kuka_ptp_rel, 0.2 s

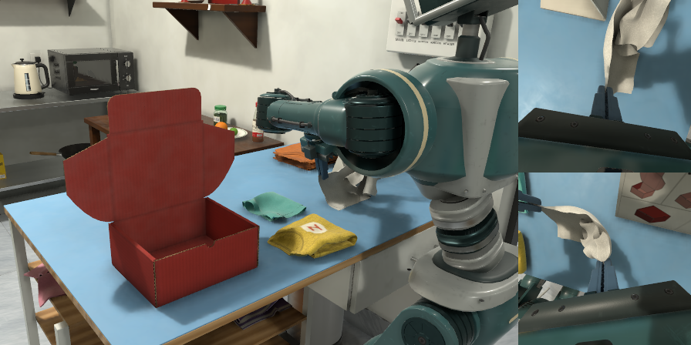R joints 76 70 -82 107 -88 80 -171, 427 -316 132, 2 18 -98, 44 -88 -15, 2. L joints 83 -6 -98 59 96 -64 -30, 491 -148 88, 0 -30 -95, -100 6 -1, 2. Torso joints 409. Base. Camera -428 869 570, 72 -60 -33, -63 -78 3

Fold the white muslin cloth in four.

R: PTP_REL {A1 0.81, A2 1.06, A3 0.75, A4 1.58, A5 0.88, A6 1.43, A7 0.67}
R: GRIP(0.2)
L: PTP_REL {A1 2.10, A2 2.55, A3 0.89, A4 5.03, A5 0.01, A6 -1.65, A7 1.26}
L: GRIP(0.0)
